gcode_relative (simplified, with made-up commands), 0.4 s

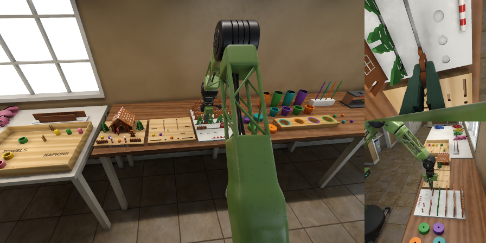R 919 -74 74, 0 0 -100, -100 0 0, 7. Base. Camera 26 185 757, 80 -9 -60, -11 -99 0

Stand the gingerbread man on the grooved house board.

G91 G1 X-17.7 Y82.9 Z-8.7 A0.0 B0.0 C0.0 S0.0
